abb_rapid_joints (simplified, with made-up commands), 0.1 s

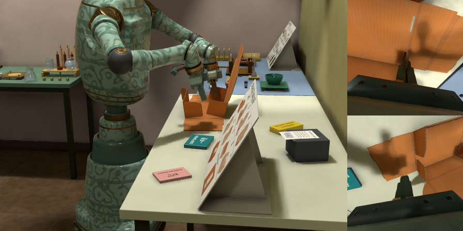R joints 61 57 -65 116 95 -83 70, 466 -205 122, 21 31 -93, -17 94 28, 0. L joints 60 33 -74 108 84 -110 113, 451 134 45, 17 2 -99, -15 99 0, 2. Torso joints 318. Base. Camera 855 -2000 610, -26 92 -29, 96 27 -2
T_ROB_R: MoveAbsJ [61.4,56.7,-64.9,115.7,94.9,-83.5,70.0], v10, fine, tool0;
T_ROB_R: g_MoveTo 0.0;
T_ROB_L: MoveAbsJ [59.6,33.4,-74.4,107.8,84.1,-110.0,113.3], v10, fine, tool0;
T_ROB_L: g_MoveTo 1.9;
Set_torso [317.8];
Set_base [0.0,0.0,0.0];

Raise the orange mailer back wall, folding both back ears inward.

T_ROB_R: MoveAbsJ [57.9,60.2,-61.6,102.6,111.9,-79.5,48.2], v600, fine, tool0;
T_ROB_L: MoveAbsJ [58.0,34.1,-75.8,111.3,77.3,-109.8,116.1], v150, fine, tool0;
T_ROB_L: g_MoveTo 0.0;
Set_base [0.0,0.1,0.0];
